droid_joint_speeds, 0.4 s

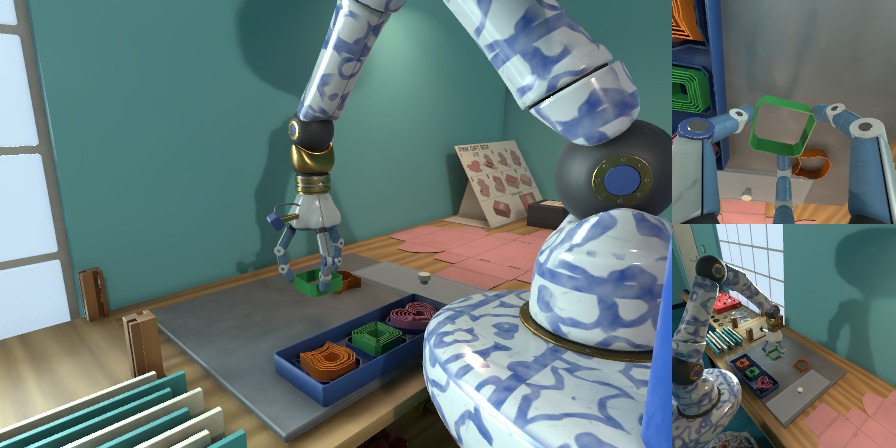R joints -27 30 -18 112 15 40 16, 480 92 92, 1 0 -100, 96 -28 1, 72, tips 0 -44 146, 38 22 147, -38 21 147. Torso joints 514. Base. Camera -122 499 354, 78 -59 -23, -61 -79 -3

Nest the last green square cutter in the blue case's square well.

[-0.21, -0.46, 0.03, 0.93, -0.09, -0.50, 0.06, 0.60, 0.000, 0.000, 0.000, 0.000, 0.000, 0.000, 0.000, 0.000, 0.000, 0.000, 0.000, 0.000, 0.000]
